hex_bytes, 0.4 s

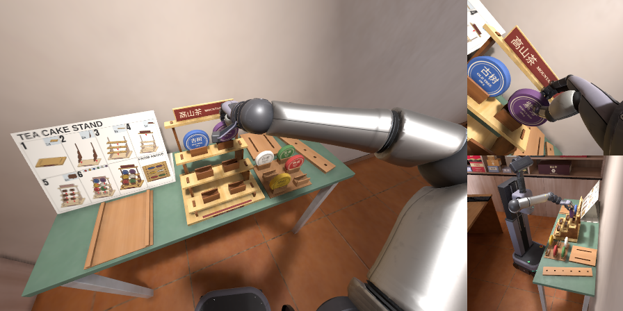R -24 280 422, -16 90 41, -32 -44 84, 13, tips 13 26 104, 19 53 105, 6 52 105, -9 36 47. Base. Head -5 45. Camera 560, 0 71 71, 100 0 0

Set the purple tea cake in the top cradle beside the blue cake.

8008288137F87FD7FEFFF800800800800800800800800800800800800800800800800800
